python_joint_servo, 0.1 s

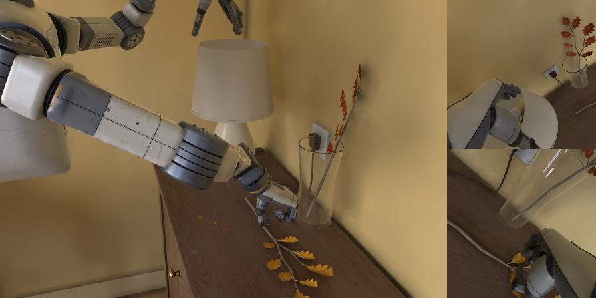R joints 63 19 -100 72 -151 50 -102, 528 -44 55, 0 -1 -100, 100 7 0, 10, tips 17 29 106, 18 65 108, 7 43 74, -10 40 67, -21 39 60. L joints 77 49 -30 103 63 -112 32, 468 253 472, 0 0 -100, -100 0 0, 96, tips 15 12 123, 21 -106 124, 4 -106 125, -13 -107 122, -28 -104 102. Torso joints 689. Camera 187 -750 599, 26 88 -41, 96 -29 0
right.servo_j([1.092, 0.337, -1.740, 1.255, -2.635, 0.875, -1.782])
right.gripper.move(0.010)
right.move_thumb(0.017, 0.029, 0.106)
right.move_index(0.018, 0.065, 0.108)
right.move_middle(0.007, 0.043, 0.074)
right.move_ring(-0.010, 0.040, 0.067)
right.move_little(-0.021, 0.039, 0.060)
left.servo_j([1.353, 0.858, -0.530, 1.795, 1.095, -1.953, 0.557])
left.gripper.move(0.096)
left.move_thumb(0.015, 0.012, 0.123)
left.move_index(0.021, -0.106, 0.124)
left.move_middle(0.004, -0.106, 0.125)
left.move_ring(-0.013, -0.107, 0.122)
left.move_little(-0.028, -0.104, 0.102)
torso.move(0.689)

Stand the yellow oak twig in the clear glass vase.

right.servo_j([1.078, 0.314, -1.744, 1.216, -2.645, 0.858, -1.780])
right.move_thumb(0.017, 0.029, 0.107)
right.move_index(0.017, 0.064, 0.108)
right.move_middle(0.007, 0.043, 0.073)
right.move_little(-0.021, 0.039, 0.059)
left.servo_j([1.353, 0.858, -0.531, 1.794, 1.095, -1.953, 0.557])
